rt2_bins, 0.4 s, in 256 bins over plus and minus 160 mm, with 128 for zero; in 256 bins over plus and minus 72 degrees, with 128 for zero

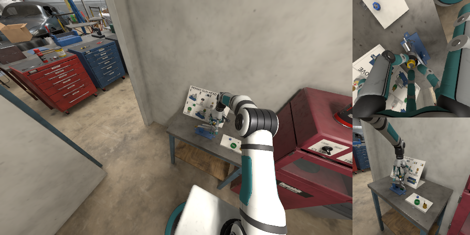R 697 233 186, 0 0 -100, -5 100 0, 30, tips 0 -23 146, 112 -37 130, 14 18 146, -14 19 147, -112 -36 129. Base. Camera 14 225 922, 59 31 -74, 46 -89 0

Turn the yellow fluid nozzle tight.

0 128 128 128 128 128 154 227 128 134 128 128 128 128 124 124 128 132 124 128 128 128 128 128 128 128
